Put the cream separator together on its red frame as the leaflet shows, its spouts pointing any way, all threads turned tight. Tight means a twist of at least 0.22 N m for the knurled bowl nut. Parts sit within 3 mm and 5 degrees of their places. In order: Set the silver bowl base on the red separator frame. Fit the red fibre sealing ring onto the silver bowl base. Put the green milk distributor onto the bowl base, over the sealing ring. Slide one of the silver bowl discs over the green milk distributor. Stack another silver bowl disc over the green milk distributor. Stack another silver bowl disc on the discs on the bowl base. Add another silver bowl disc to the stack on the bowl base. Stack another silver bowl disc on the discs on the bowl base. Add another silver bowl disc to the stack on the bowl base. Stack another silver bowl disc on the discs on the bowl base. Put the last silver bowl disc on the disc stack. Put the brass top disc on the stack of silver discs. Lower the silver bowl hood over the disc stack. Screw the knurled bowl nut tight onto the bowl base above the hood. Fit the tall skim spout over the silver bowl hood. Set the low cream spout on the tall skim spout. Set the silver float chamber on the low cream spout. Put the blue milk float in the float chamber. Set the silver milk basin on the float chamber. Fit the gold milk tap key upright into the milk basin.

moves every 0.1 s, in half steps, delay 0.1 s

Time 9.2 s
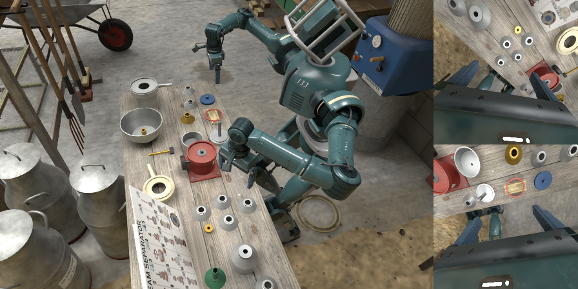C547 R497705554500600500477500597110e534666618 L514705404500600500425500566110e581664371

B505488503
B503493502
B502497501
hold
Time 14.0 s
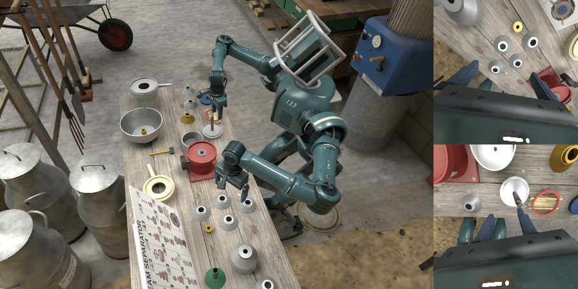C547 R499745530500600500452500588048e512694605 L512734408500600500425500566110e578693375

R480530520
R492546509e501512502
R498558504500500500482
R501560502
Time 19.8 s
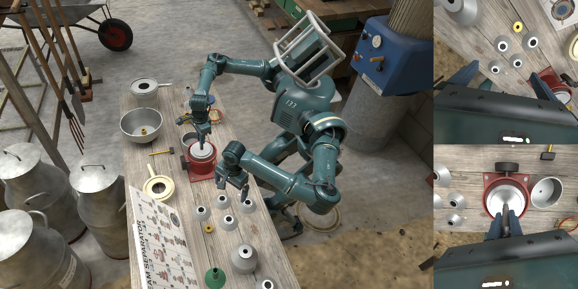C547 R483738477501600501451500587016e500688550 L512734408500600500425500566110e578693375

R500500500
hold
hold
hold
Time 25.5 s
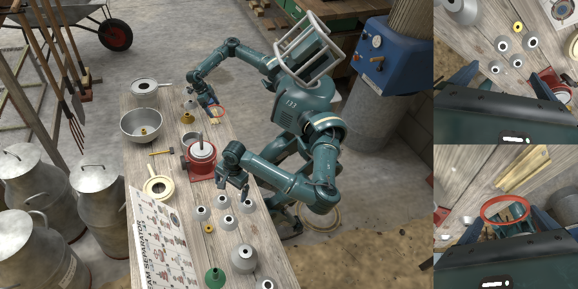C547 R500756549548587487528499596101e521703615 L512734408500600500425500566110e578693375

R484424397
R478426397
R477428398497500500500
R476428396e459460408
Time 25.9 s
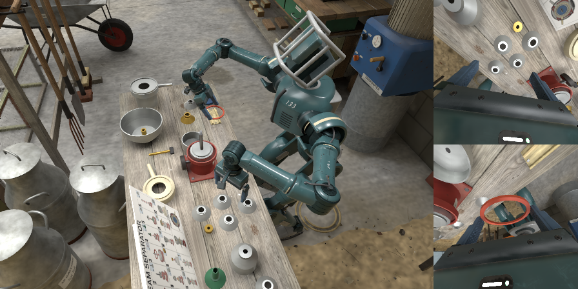C547 R496737525548587487528499596101e506695595 L512734408500600500425500566110e578693375

R474428397
R474428397
R474434395
R472444391500502503500
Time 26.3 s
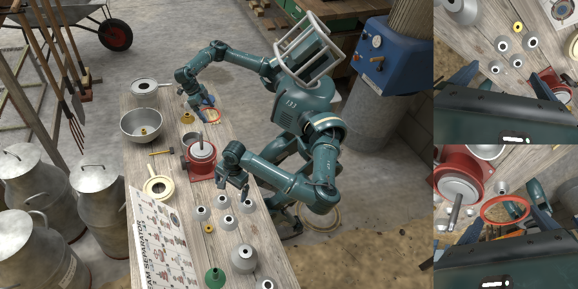C547 R491722502549586486527500596101e500686572 L512734408500600500425500566110e578693375

R470472388
R468508392497500502500
R476558423e499520418
R486598461
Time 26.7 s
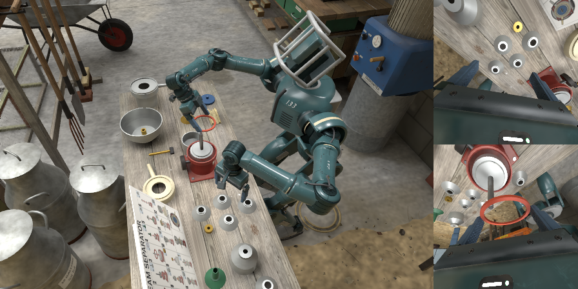C547 R486717482548587486528501596101e500685551 L512734408500600500425500566110e578693375

R493612488
R496606498
R498580501
R500552503501500502500
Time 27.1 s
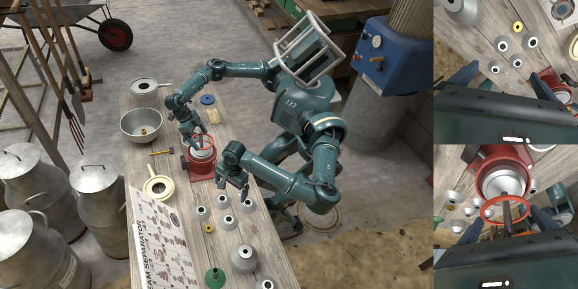C547 R484741476548586485528501596101e498696548 L512734408500600500425500566110e578693375

R501524502
R500508500
hold
hold
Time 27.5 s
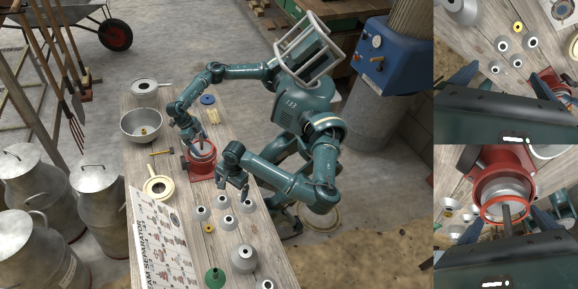C547 R484746476547587485528501596101e498698548 L512734408500600500425500566110e578693375

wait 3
R498508504
R496516508
R496520505
R498516501
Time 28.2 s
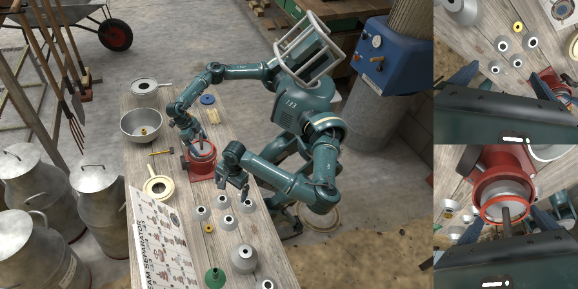C547 R484747477547587485528501596101e498699549 L512734408500600500425500566110e578693375

R500512500
R500510500
R500506500
hold
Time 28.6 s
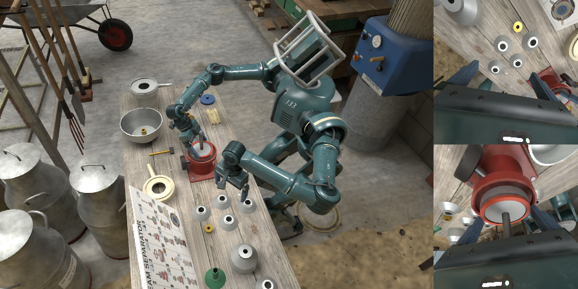C547 R484750477547587485528501596101e498700549 L512734408500600500425500566110e578693375

hold
R500502500500500500509
hold
hold
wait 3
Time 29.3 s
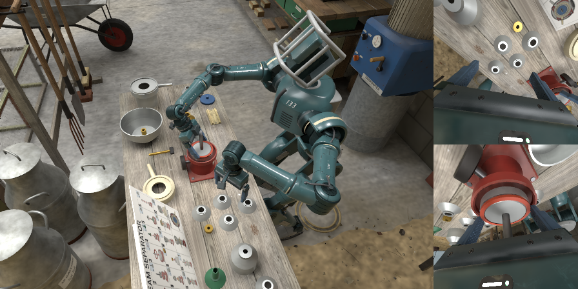C547 R484750477548587485528501596101e498700549 L512734408500600500425500566110e578693375

hold
hold
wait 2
R498480501 L495506484498496501460
R498464504 L491514464497490502460
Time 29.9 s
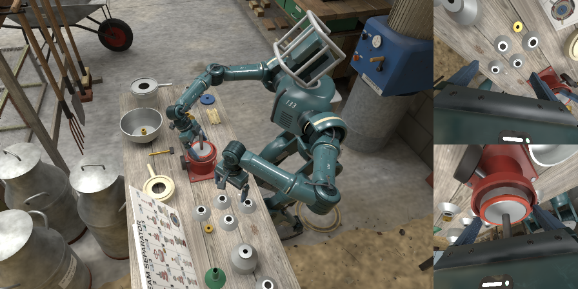C547 R484751477547587485528501596110e498700549 L512734408500600500425500566110e578693375

R490460517501500504500 L486524438494484502460
R480466537502500509500 L479532418492480503460
R466474565505500514500 L476536403491476504467
R457484584506500518500 L474538395489472506500
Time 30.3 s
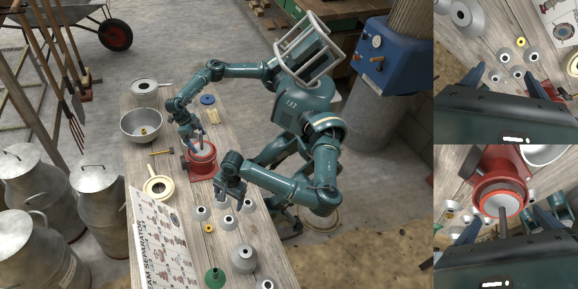C547 R481743481544588486528501596110e498696552 L509739395498600496418501557080e580695374

R452488597507500520500e505474574 L475540392489472506500
R455486608508500521500e511470582 L474542390489472506500
R467486614508500521500 L474542390489472506500
R481486616507500522500 L475540392489472506500
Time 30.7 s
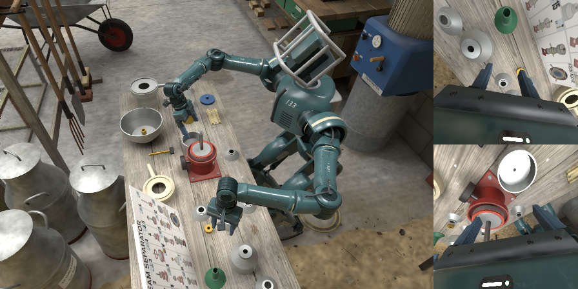C547 R472740501531595490528501596110e499690568 L504747372496599488408501539056e580698374

R497486614507500520500 L478536402489474506500
R512486613507500520500 L480530415491478504500
R522486613506500518500 L485522439492484503500
R525488611507500517500e557494597 L489514461495490504500
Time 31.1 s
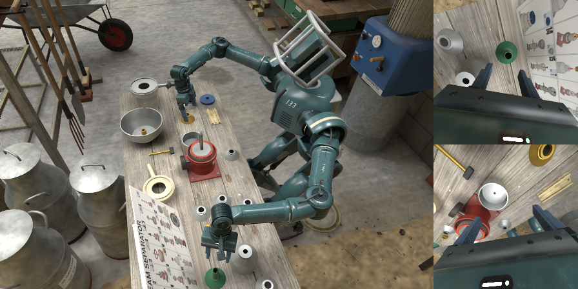C547 R471736529513599495528501596110e508688596 L499756349497598480402501519056e574701376

R524488599506500515500e556498583 L494506482
R520490585504500512500e553502568 L496502495
R515494564503500508500e540506547
R509496543504500505500 Le498490501
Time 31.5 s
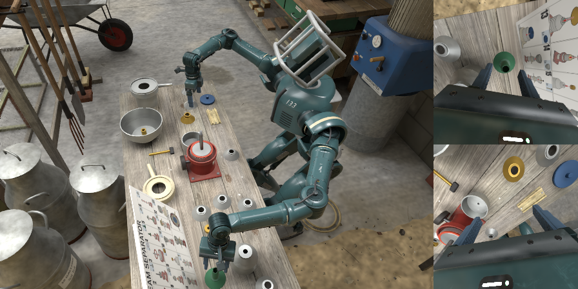C547 R475734550502600498528501596110e520688612 L498757346496598478401500516056e573702377

R504498519
R501498504
hold
R500500500
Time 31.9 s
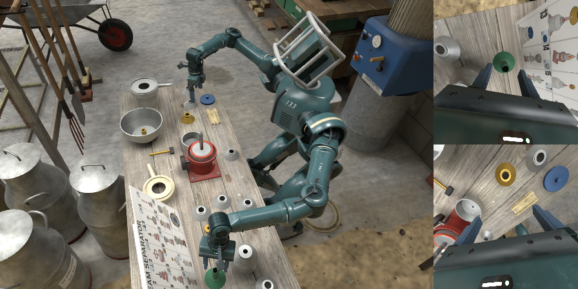C547 R476733553500600499528500596110e521689613 L498757346496597478401500516056e573700377

hold
hold
L500514500
L499530498
L499544498
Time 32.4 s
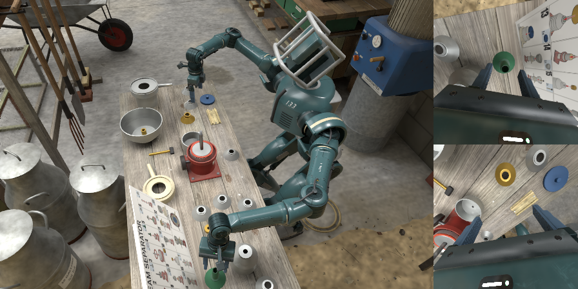C547 R476733554500600500528500596110e521689613 L498760346496597478401500516056e572701377

L499550498500500500482
L499548498
L499538498
L500528500
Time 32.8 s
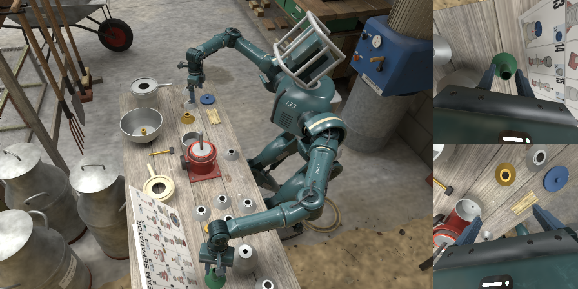C547 R476733553501600500528500596110e521689613 L498769346497598478401500516039e571704377

L500520500
L500512500
hold
hold
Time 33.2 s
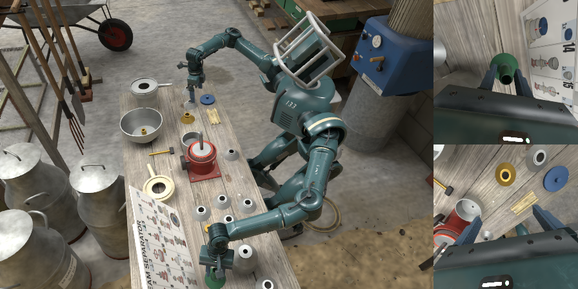C547 R476733553501600500528500596110e521689613 L498773346496597478401500516038e571706377

L500500500500498500475
hold
hold
hold
hold
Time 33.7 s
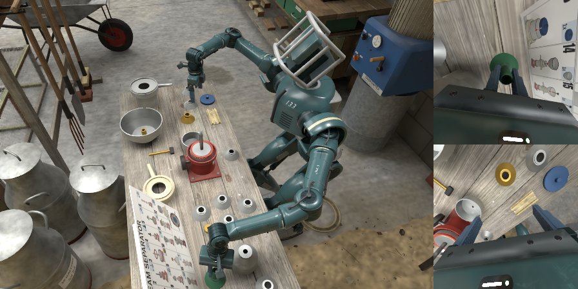C547 R476733553500600500528500596110e521689613 L498773346497597478401500516024e571706377

hold
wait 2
L500478503
L500458507
L497444530498502501500
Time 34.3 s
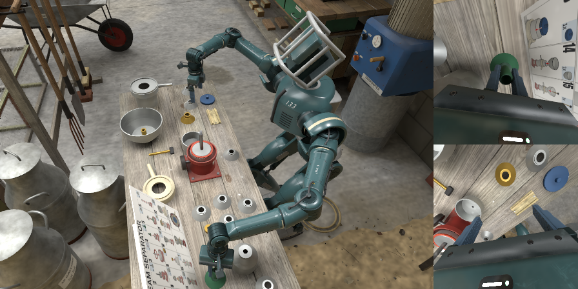C547 R476733553501600500528500596110e521689613 L498772346497598478401500516024e571706377

L494444556
L492444583500502500500
L489444603502504499500
L487444614
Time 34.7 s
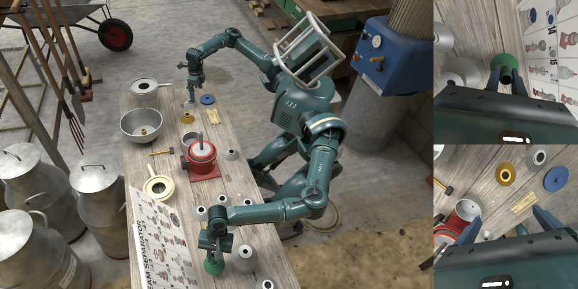C547 R476733553501600500528500596110e521689613 L496760357496597477401500517024e573701376

L487444617500504500500
L487444617
L487442617500504500500
L487442617
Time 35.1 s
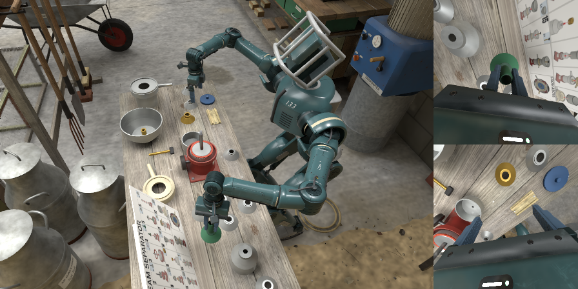C547 R476733553501600500528500596110e521689613 L493748381495597477402500520024e569697378

L487444617502504499500e455466530
L487444617
L487444617500504500500
L488444616
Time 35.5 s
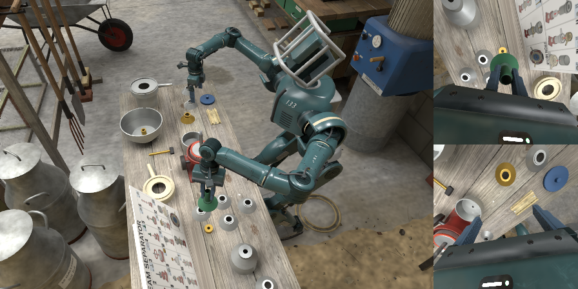C547 R476733553501600500528500596110e521688613 L490734409495597478403500522024e557688387

L488444616501504502500e453448557
L488444616e457436566
L487442617500504500500e460434577
L487444617500504500500e463436585
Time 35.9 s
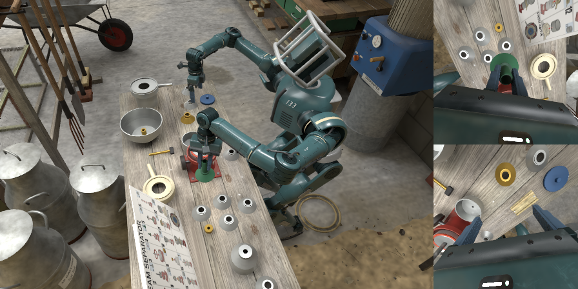C547 R476733553501600500528500596110e521688613 L487722434494597478403500525024e547676402

L487444614500504500500e470442587
L490446607e473456587
L490454594500504500500e478468581
L492466570e489472563
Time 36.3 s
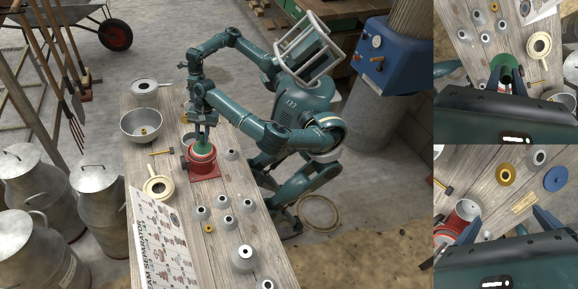C547 R476734554501600500528500596110e521688613 L484710458494597478404500527024e540666420

L496478545e498474544
L498488521e502484523
Le502494506
hold
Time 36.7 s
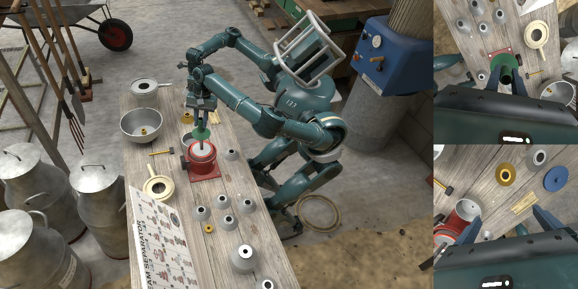C547 R476733553500600500528500596110e521688613 L483706467493597478404500528024e540663427

hold
L500500500
hold
hold
L499502518
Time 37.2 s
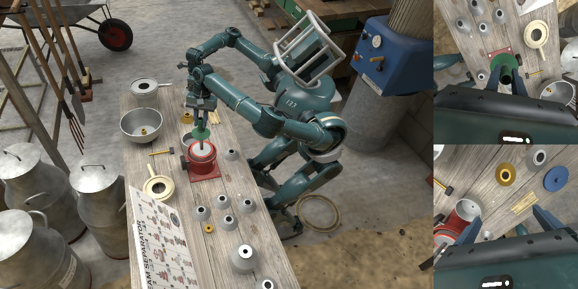C547 R476733553501600500528500596110e521688613 L483706467493597478404500528024e540663426

L498508534502500499500
L498510544
L497512540
L499514526
